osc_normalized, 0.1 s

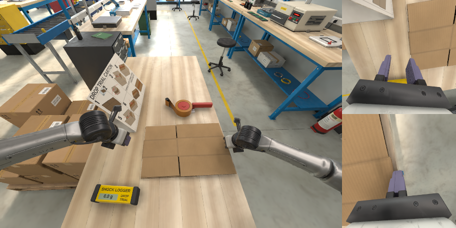R 466 -376 19, 30 -5 -95, -16 -99 0, 0. L 531 131 148, 25 -15 -96, -48 -88 1, 38. Base. Head -12 50. Camera 235 -16 623, 63 -13 -77, -21 -98 0

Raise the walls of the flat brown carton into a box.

[0.014, 0.049, 0.013, 0.000, 0.000, 0.000, 1.00, 0.032, -0.017, -0.063, -0.003, -0.004, 0.134, 1.00, 0.000, 0.000, 0.000, 0.000, 0.000]
